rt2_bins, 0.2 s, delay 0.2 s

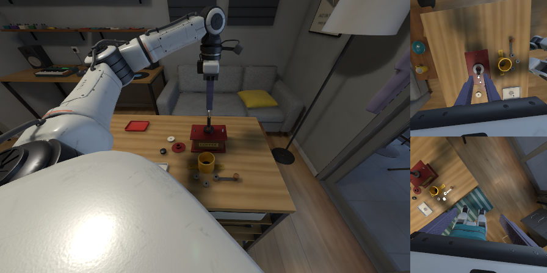R 370 -40 435, 0 0 -100, 0 -100 0, 128. L 481 415 234, -1 0 -100, -70 -72 0, 30. Base. Head 47 42. Camera 127 61 508, 51 54 -67, 73 -68 0

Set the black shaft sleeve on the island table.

0 128 128 128 128 128 128 0 128 128 124 128 128 128 194 128 128 128 128 128
